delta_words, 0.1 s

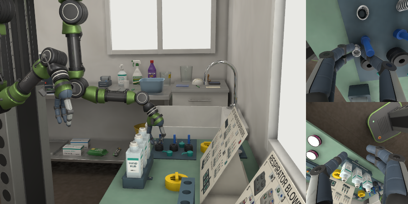R -330 310 1179, 0 100 0, -58 0 82, 41, tips 0 -30 145, 12 29 147, -12 28 146. L 3 554 1645, 0 100 0, 91 0 -41, 12, tips 0 16 146, 12 -13 147, -12 -13 147. Base. Camera 592, 0 20 98, 100 2 0

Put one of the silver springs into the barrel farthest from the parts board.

R right 0 close 1t500500500i500500500m500500500 L up 5 close 12t500495498i500504498m500503498 B500500500
